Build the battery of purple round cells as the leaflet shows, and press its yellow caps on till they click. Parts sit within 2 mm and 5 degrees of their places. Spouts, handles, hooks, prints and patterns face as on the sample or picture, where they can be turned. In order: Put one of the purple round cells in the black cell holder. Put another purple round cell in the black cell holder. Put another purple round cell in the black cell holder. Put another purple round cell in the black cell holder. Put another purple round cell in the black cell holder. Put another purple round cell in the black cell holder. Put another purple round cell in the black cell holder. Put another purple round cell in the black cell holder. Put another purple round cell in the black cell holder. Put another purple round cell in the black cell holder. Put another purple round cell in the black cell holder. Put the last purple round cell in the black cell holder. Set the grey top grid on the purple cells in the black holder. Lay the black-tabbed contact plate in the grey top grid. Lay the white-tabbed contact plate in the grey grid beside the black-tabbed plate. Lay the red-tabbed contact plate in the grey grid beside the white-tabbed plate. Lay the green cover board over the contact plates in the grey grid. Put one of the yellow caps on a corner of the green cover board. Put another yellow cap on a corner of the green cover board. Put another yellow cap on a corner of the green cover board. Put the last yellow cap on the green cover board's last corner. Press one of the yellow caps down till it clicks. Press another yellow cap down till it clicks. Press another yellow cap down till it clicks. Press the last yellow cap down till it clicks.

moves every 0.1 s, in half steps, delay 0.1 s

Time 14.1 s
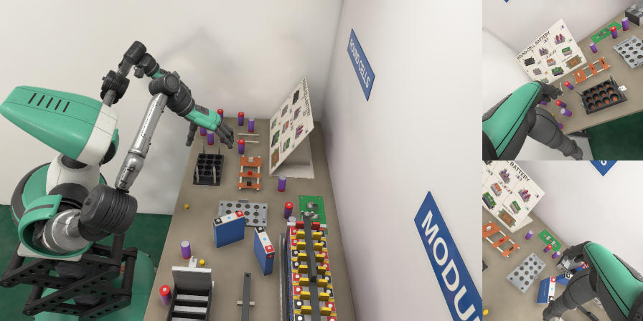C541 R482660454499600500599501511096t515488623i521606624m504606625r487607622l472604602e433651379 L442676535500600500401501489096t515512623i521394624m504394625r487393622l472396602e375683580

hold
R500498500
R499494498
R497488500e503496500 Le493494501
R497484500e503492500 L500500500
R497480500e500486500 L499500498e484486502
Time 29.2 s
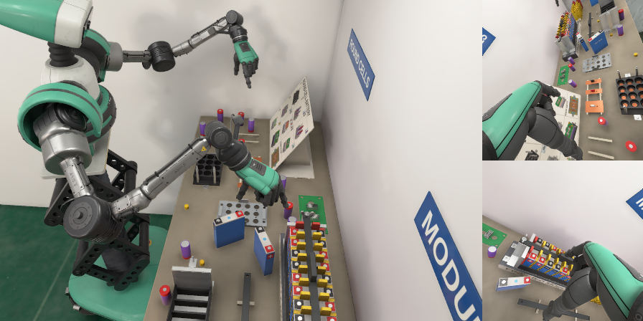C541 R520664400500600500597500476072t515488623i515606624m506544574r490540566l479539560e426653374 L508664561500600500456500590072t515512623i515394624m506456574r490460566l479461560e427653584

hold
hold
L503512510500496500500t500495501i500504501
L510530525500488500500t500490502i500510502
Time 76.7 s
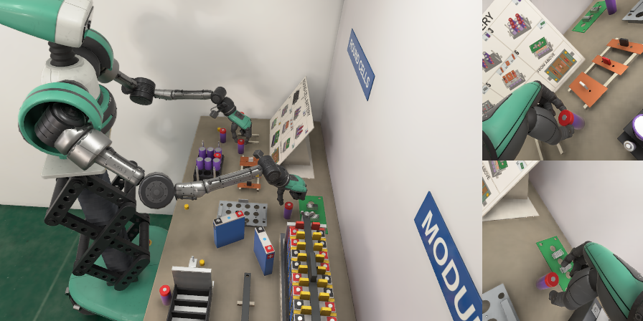C541 R549725458500600500590500544032t515514625i515579625m506544574r490540566l478539559e448676419 L508733551500600501405500532015t515476625i515435626m507456574r490460566l479461559e403689577

L500496500i503517494m500500497r500500497
L499480498m500500497r500500497l501499497
L495458494m500500497r500500497
L487438480m500500497r500500497l500500498
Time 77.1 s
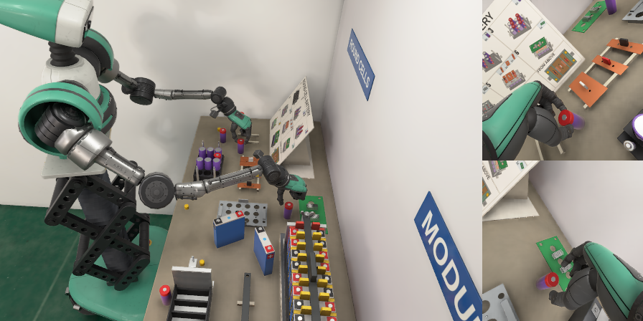C541 R549725458500600500590500544032t515514625i515579625m506544574r490540566l478539559e448676419 L508732551500600501405500532014t515475624i516436626m507456570r490460562l479461556e403689577

L475426461t502483496m500500497r500500497l500500498
L463430440
L454442424501502502500m500500497r500499498l500499498
L446456415500502503500
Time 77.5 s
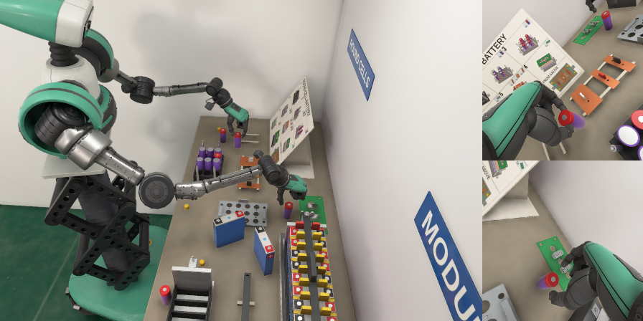C541 R549725458500600500590500544032t515514625i515579625m506544574r490540566l478539559e448676419 L503718544501600501405500532014t515475624i517436625m507456566r491460559l479460553e402689578

L447464412
L445472411t502482495m500499498r499499499l500499499
L444478409
L444488412
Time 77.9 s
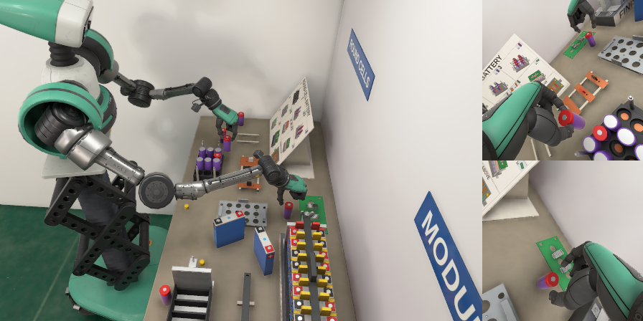C541 R549725458500600500590500544032t515514625i515579625m506544574r490540566l478539559e448676419 L493711526500600501405500532014t515475624i517436625m507456564r490459557l478459552e402691574

L449498418r500499499
L463514440
L476524463
L489520483
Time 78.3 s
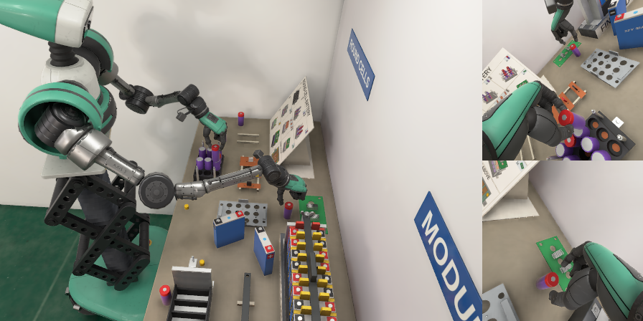C541 R549725458500600500590500544032t515514625i515579625m506544574r490540566l478539559e448676419 L483710510500600501405500532014t515475624i517436625m507455563r490458556l478458551e400695568

hold
hold
hold
hold
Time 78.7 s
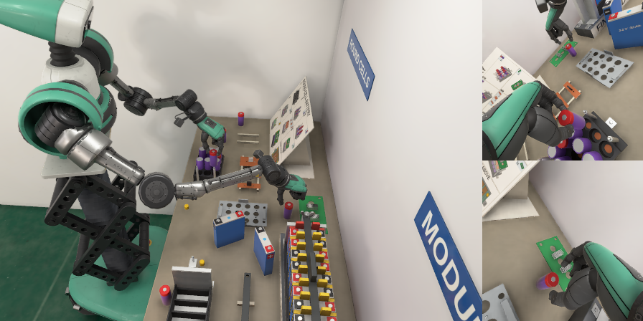C541 R549725458500600500590500544032t515514625i515579625m506544574r490540566l478539559e448676419 L482713508500600501405499533014t515475624i517436625m507455563r490458556l478458551e399696567

hold
hold
L500498503
Lt503482495r500499499
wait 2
R500514500t500505500i500495500 L503502498497500500500
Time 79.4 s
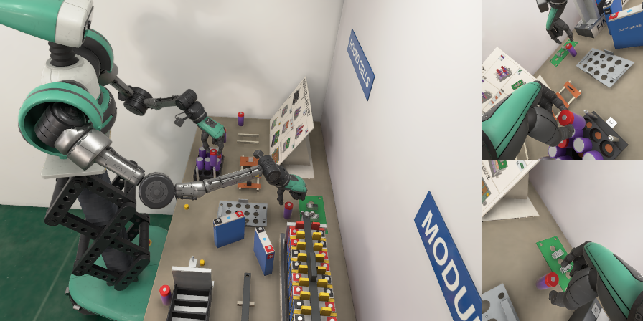C541 R549725458500600500590500544032t515514625i515579625m506544574r490540566l478539559e448676419 L482713508500600501405499533014t516475624i517436625m507455563r490457556l478458551e399696568

R501530502 L508506497496500498500
R500540503501500502500t500505500i500495500 L506518498
R500534503t500504500i500495500 L503530500
R500520503t500504500i500495500 L500540500
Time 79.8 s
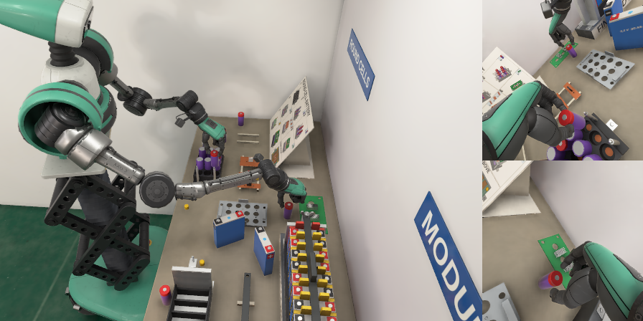C541 R549730458500600500590500544025t515519625i515574626m506544574r490540566l478539559e448676421 L483715508501600499405501533014t516475624i517436625m507455563r490457556l478458551e399696567

R500508500t500505500i500495500 L500544500
Rt500505500i500495500 L499546498
Rt500505500i500495500 L499544498
Rt500505500i500494500 L500542500
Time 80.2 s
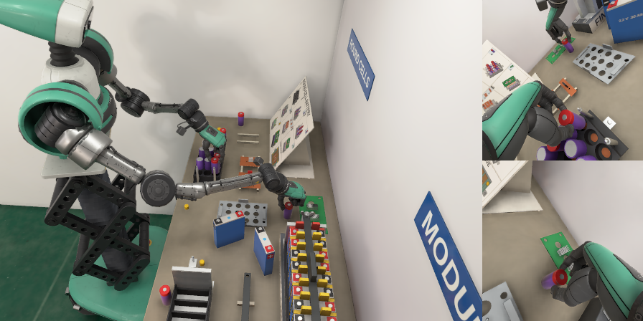C541 R549733458500600501590500544017t516524625i515569626m507544574r490540566l478539559e448677422 L483724508501600500405501533014t516475624i517436625m507455563r490457556l478458551e396698567

Rt500503499i500496499 L498538501
Rt500509497i501490497m500500498r500500499l501500499 L496538501t501482496i502517495
R503500500t501516495i502485495m500500497r500500497l501500497
Rt501518495i502484495m500500497 L497520500
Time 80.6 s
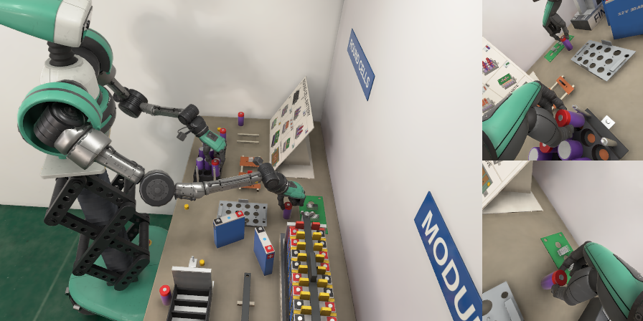C541 R548733459500600501590500544014t515525625i515566626m507544574r490540565l478539559e448677422 L483729508502600499405502533015t515476624i516437625m507455563r490457556l478458551e394698567

Rt501518495i502484495m500500497r500500497
Rm500500497r500500497l501500498
Rm500500497l501501498
Rm500500497r500500497l500500498
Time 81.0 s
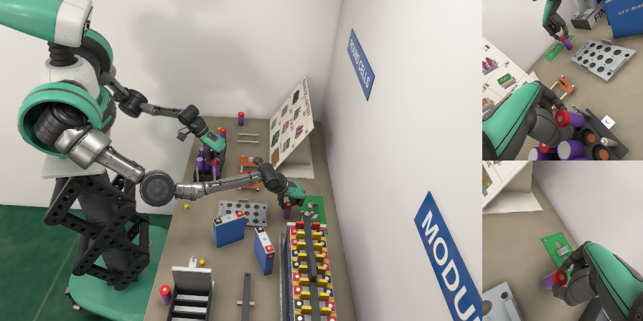C541 R548733459500600501590500544013t515527624i515565625m507544570r490540562l479540556e448677422 L483729508502600499405502533015t515476624i516438625m507455563r490457556l478458551e394698567

R504500499m500500497l500500498
Rm500500497r500501497l500500498
hold
Rm500500497l500501498
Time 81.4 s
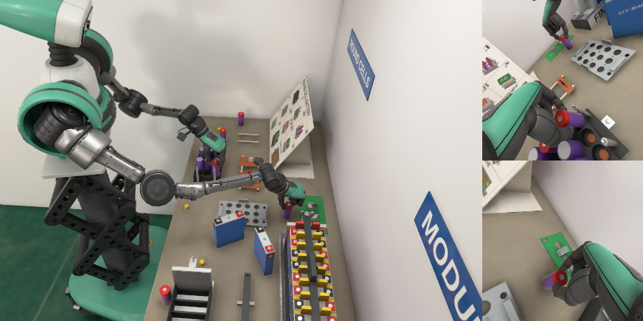C541 R549733458500600501590500544013t515527624i515565625m507544566r490540559l479540554e448676422 L483729508502600499405502532015t515476624i516438625m507455563r490457556l478458551e394698567

hold
Rm500501498r499501499 L497512500
L497498500
L497484500
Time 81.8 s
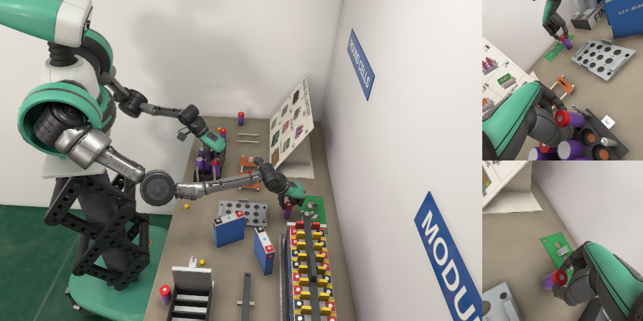C541 R549733458500600501590500544013t515527624i515565625m507545563r490541557l478541552e448676422 L483729508502600499405502533015t515476624i516438625m507455563r490457556l478458551e394698567

Rr500501499l500501499 L497470500
L500460500
L500458500
L500460500
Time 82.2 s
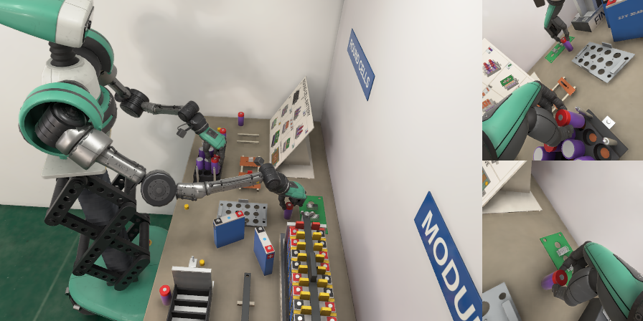C541 R549733458500600501590500544014t515527624i515565625m507545563r490542556l478542551e448677422 L483724508501600500405501533015t515476624i517437626m507455563r490457556l478458551e395698567

L499460498
L499460498
L498462501
L498470501
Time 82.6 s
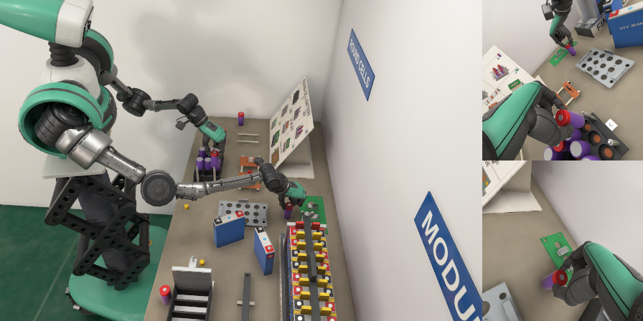C541 R549733458500600501590500544014t515527624i515565625m507545563r490543556l478542551e448676422 L483716508501600500405501533015t515476624i517437626m507455563r490457556l478458551e398697567

hold
L500496500
hold
hold
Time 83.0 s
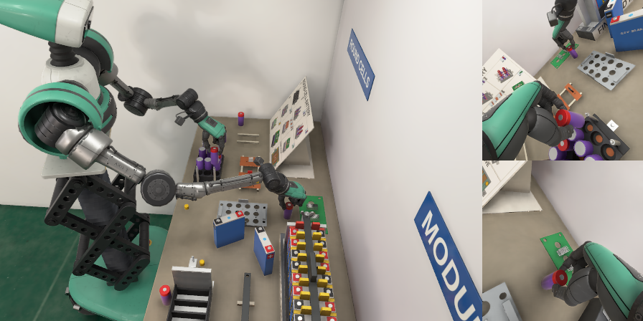C541 R549733458500600501590500544014t515527624i515565625m507545563r490543556l478542551e448676422 L483712508501600500405501533015t515476624i517437626m507455563r490457556l478458551e399696567

L498502497509500498500
L494506492516500495500
L493508491521500494500
L494508492519500495500
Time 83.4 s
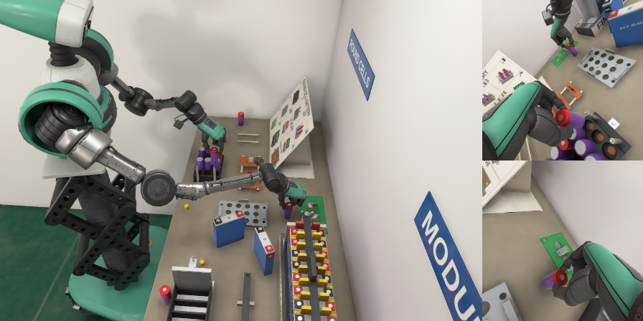C541 R549733458500600501590500544014t515527624i515565625m507545563r490543556l478542551e448676422 L482713507503600507405500533015t515476624i517437626m507455563r490457556l478458551e400696566

L496504495512500496500
hold
hold
L496502501
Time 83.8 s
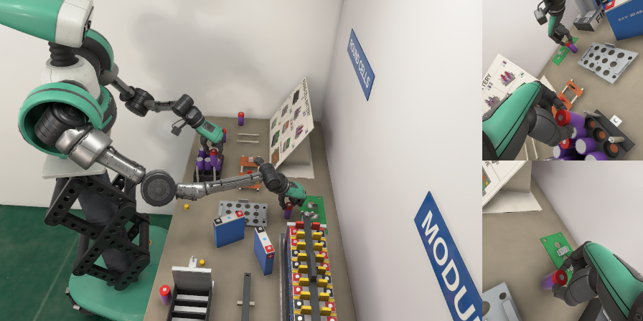C541 R549733458500600501590500544014t515527624i515565625m507545563r490543556l478542551e448676422 L482714507505599514405500533015t515476624i517437626m507455563r490457556l478458551e401696565

L496506501499500498500
L496518501
L497530500t502483496i502518493
L497540500
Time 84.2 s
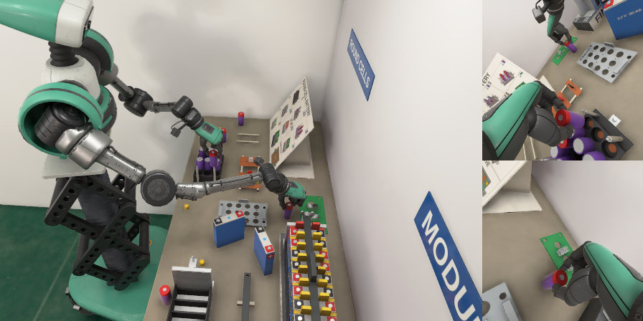C541 R549733458500600501590500544014t515527624i515565625m507545563r490543556l478542551e448676422 L481717507506599513405501533015t515476624i517437626m507455563r490457556l478458551e400696566

L500544500
L500546500
L500546500
L498542501
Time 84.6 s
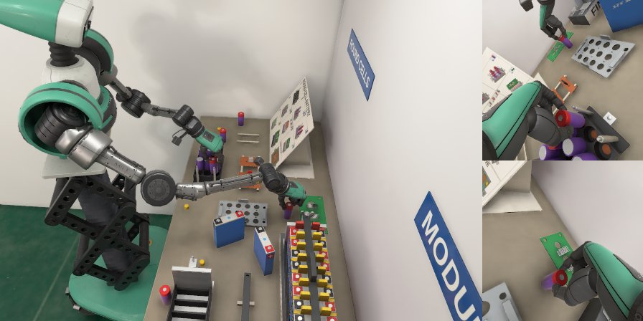C541 R549733458500600501590500544014t515527624i515565625m507545563r490543556l478542551e448676422 L481726507505599514405501533015t515476624i516437625m507455563r490457556l478458551e397697566

L498534501
L496530501e495500506
hold
L497522502500500503500
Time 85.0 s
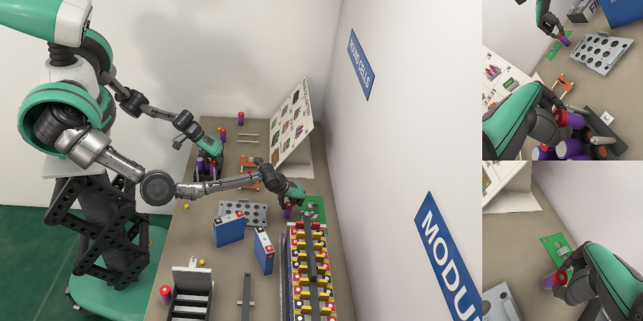C541 R549733458500600501590500544014t515527624i515565625m507545563r490543556l478542551e448676422 L482729507507599513406502533015t512476624i516438625m507455563r490457556l478458551e395698566

hold
L497518502
L497506502
L497492502
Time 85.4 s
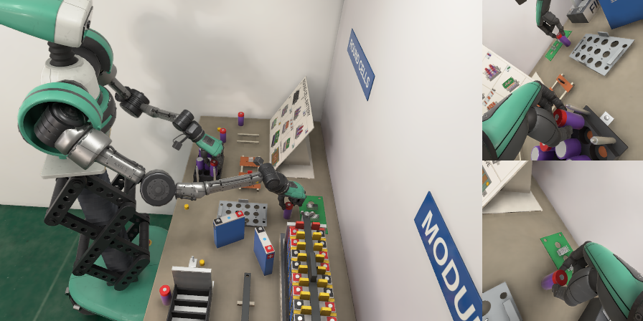C541 R549733458500600501590500544014t515527624i515565625m507545563r490543556l478542551e448676422 L482729507507599513406502533015t513476624i516438625m507455563r490457556l478458551e396698567

L497478502
L498464501t503481495i502516495
L500458500
L500458500
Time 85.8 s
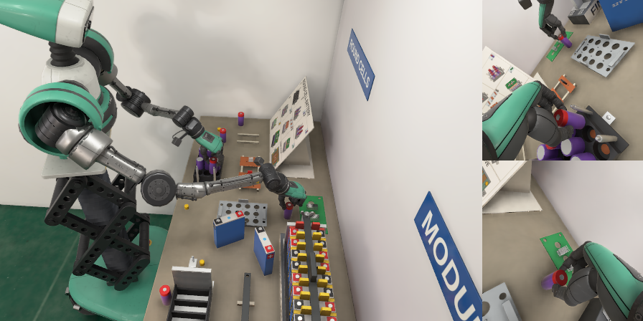C541 R549733458500600501590500544014t515527624i515565625m507545563r490543556l478542551e448677422 L481725507506599513405501533015t514476624i516437625m507455563r490457556l478458551e397697567

L500460500
L500460500t501482495i502517494
L500462500
L500466500
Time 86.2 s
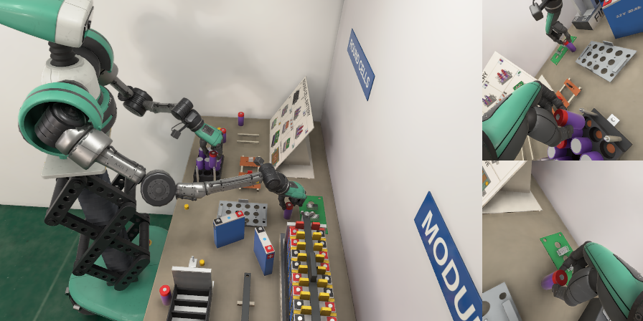C541 R549733458500600501590500544014t515527624i515565625m507545563r490543556l478542551e448676422 L481717507506599513406501533015t514476624i516437625m507455563r490457556l478458551e399696567

L499478498
L497490500
hold
hold
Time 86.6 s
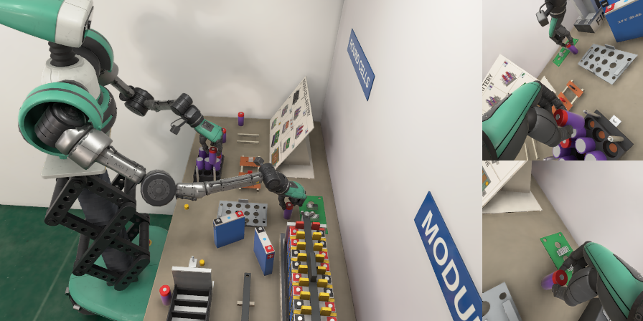C541 R549733458500600501590500544014t515527624i515565625m507545563r490543556l478542551e448676422 L481713507506599513405501533015t513476624i515437625m507455563r490457556l478458551e401695566

L501502502506500495500
L503506500510500490500
L502520499
L499536498502500496500t501482496i503518494
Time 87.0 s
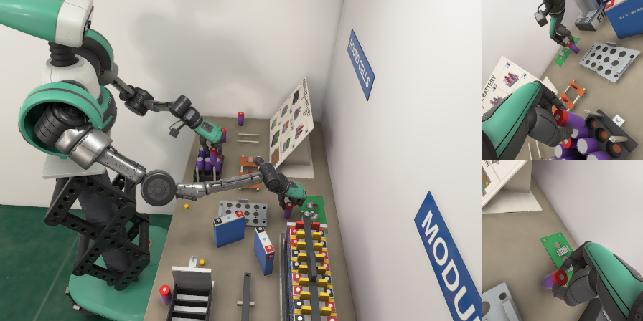C541 R549733458500600501590500544014t515527624i515565625m507545563r490543556l478542551e448676422 L482714507510598517406504533015t513476624i515437625m507455563r490457556l478458551e401695566

L497548500
L500550500
L500550500
L499550498
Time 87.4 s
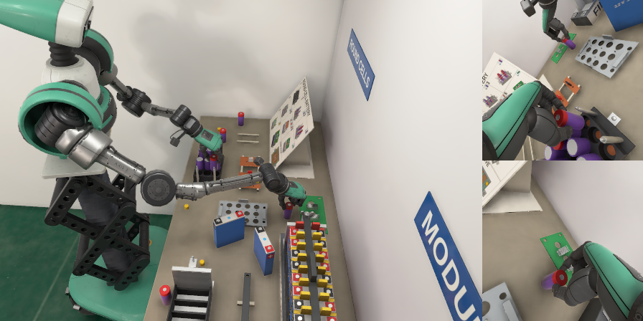C541 R549733458500600501590500544014t515527624i515565625m507545563r490543556l478542551e448676422 L482723507510598517406504533015t512476624i515438625m507455563r490457556l478458551e397697567

L497548500
L500542500
L497532500
hold
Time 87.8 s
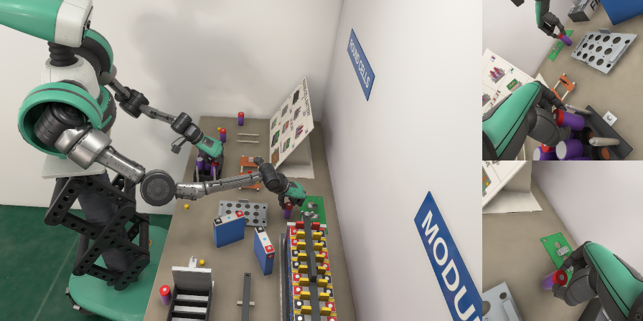C541 R549733458500600501590500544014t515527624i515565625m507545563r490543556l478542551e448676422 L482731507512598517406505533014t509475624i515437625m507455563r490457556l478458551e395698567

hold
Lt508484497
L493516501
L493510501
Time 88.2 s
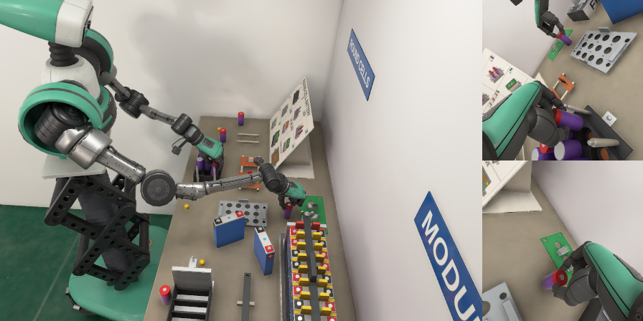C541 R549733458500600501590500544014t515527624i515565625m507545563r490543556l478542551e448676422 L483731507512598518406505533014t507474623i515437625m507455563r490457556l478458551e395698566

L493504501
L496498501t509484497
L496494501501498502500
L498492501500492500500
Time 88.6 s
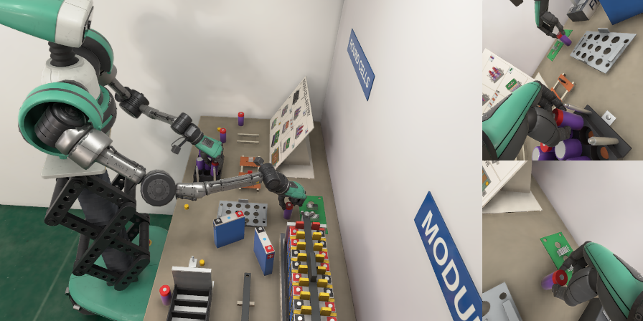C541 R549733458500600501590500544014t515527624i515565625m507545563r490543556l478542551e448677422 L482730507511598518406505533015t511476624i515437625m507455563r490457556l478458551e395698566

L501492502500484497500
L504494502501480494500t503481495
Rt503517496i503483495 L506494501501482494500
L503496500500488497500t501481495i503517494e505500494
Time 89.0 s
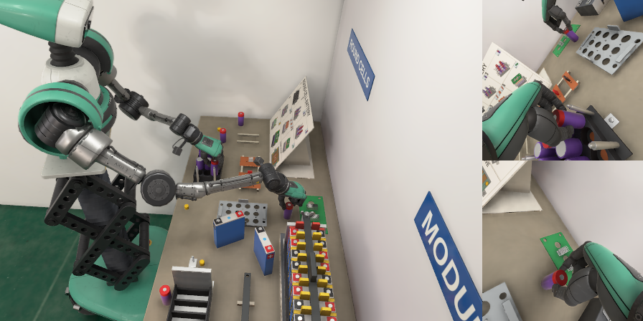C541 R549733458500600501590500544014t515527624i515565625m507545563r490543556l478542551e448676422 L483729507511597519403507523015t514477625i515438625m507455563r490457556l478458551e395699564

hold
hold
hold
L499498498505500496500
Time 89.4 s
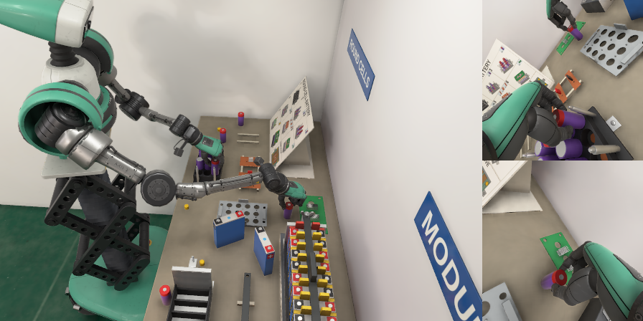C541 R549733458500600501590500544013t516527624i515566625m507545563r490543556l478542551e448676422 L483729508511597520402507519015t513476624i516438625m507455563r490457556l478458551e395699563

L500498497509500495500
L499498496513500495500
L499498498512500496500
Rt500517495 L499500498508500497500
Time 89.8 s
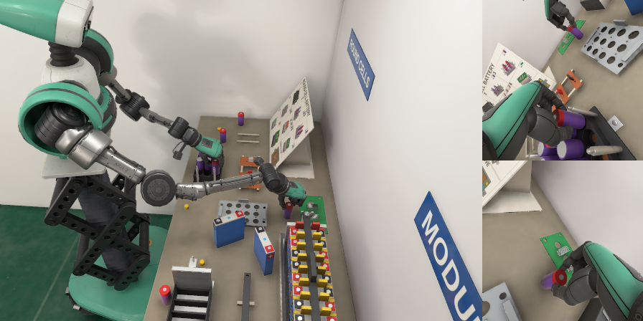C541 R549733458500600501590500544013t516527624i515566625m507545563r490543556l478542551e448676422 L483729507514595526402509520015t513476624i516438625m507455563r490457556l478458551e396699562

L500504500
L500506500t501482495
L498508501
L497510500
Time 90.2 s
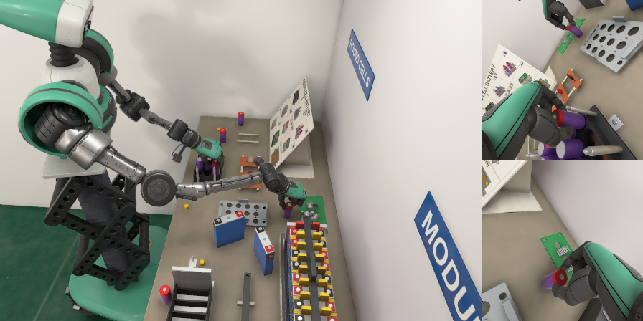C541 R549733458500600501590500544013t515527624i515566625m507545563r490543556l478542551e448676422 L483730507515595528402510520015t513476624i516438625m507455563r490457556l478458551e396699562

L499510498
L500506500
L500502500
hold
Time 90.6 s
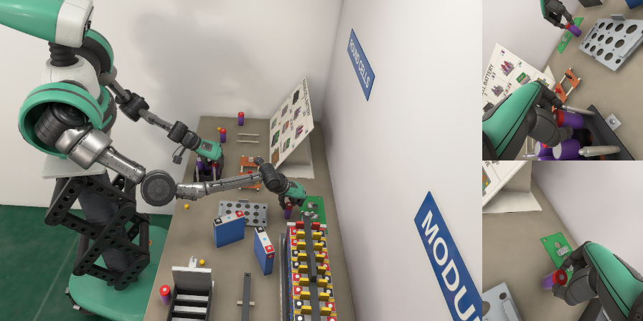C541 R549733458500600501590500544013t515527624i515566625m507545563r490543556l478542551e448677422 L483732507515595528402509520015t512476624i516438625m507455563r490457556l478458551e396699562

hold
L500506500
L500514500
L497520500
L497518500
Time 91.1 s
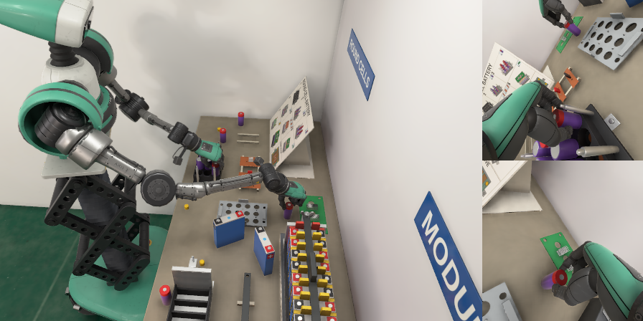C541 R549733458500600501590500544013t515527624i515566625m507545563r490543556l478542551e448676422 L483733507515595528402509520015t512476624i516438625m507455563r490457556l478458551e395700562

L498512501
L500504500
Rt502517495
hold
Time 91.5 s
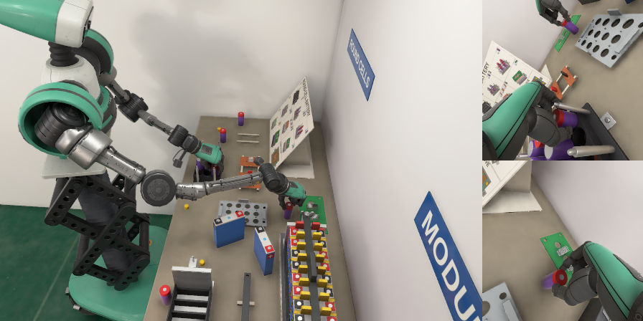C541 R549733458500600501590500544013t515527624i515566625m507545563r490543556l478542551e448676422 L483736507515595528402510520015t512476624i516438625m507455563r490457556l478458551e395700562

R500494500 Lt502486497i502513496
R498478501 L500502500t501495499i501505499
R492458503 Lt500501500i500499500
R474438515500502500500 Lt500501500
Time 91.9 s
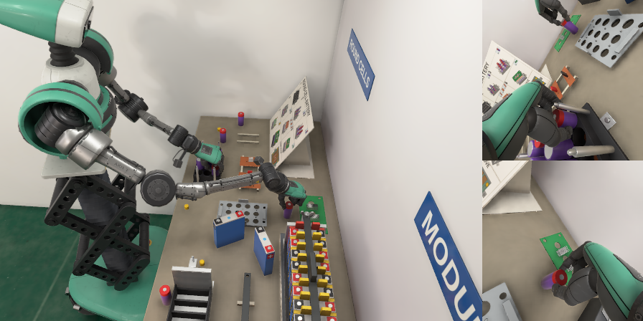C541 R549732459500600501590500544013t515527624i515566625m507545563r490543556l478542551e448676422 L483736507515595528402510520016t512477624i516437625m507455563r490457556l478458551e395700562

R453426527500504500500 L500500500t500501500i500498500
R432432540500506500500e471518459 L500498500t500502500i500498500
R417446550500508500500e469522463 L500492500t501505500i500492500m500501502r500501501l500501501
R407462557501508502500 L498476501t502509500i499487500m500501506r500503503l500502504
